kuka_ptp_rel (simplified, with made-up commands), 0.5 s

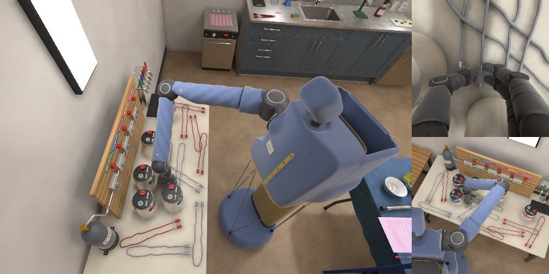R joints 85 35 -125 101 -60 -14 -12, 662 -263 25, -1 -13 -99, -97 22 -2, 14, tips 0 -19 177, 15 15 178, -15 20 178. Torso joints 817. Base. Camera 657 349 1460, -21 -53 -82, -95 29 6

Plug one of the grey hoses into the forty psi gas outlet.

GRIP(0.0)
SET_thumb({thumb_x 0.0, thumb_y 28.5, thumb_z -13.1})
SET_index({index_x 0.0, index_y -22.0, index_z -9.3})
SET_middle({middle_x 0.0, middle_y -15.7, middle_z -7.5})
